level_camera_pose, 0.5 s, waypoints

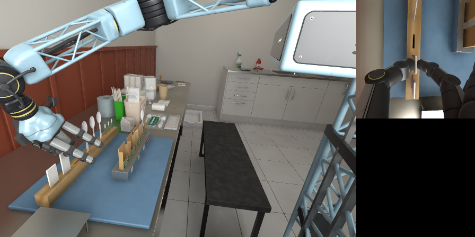R -353 350 521, 13 90 41, 99 -8 -12, 0, tips 0 -13 175, 30 119 162, 0 11 178, -30 119 162. Base. Camera 482, 2 37 93, 100 -7 0
R412587380513590541599492488000t500500500i500500500m500500500r500500500 B500500500

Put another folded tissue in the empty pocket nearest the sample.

R422573388514590541599491487000t500504499i500499501m500495499r500498502
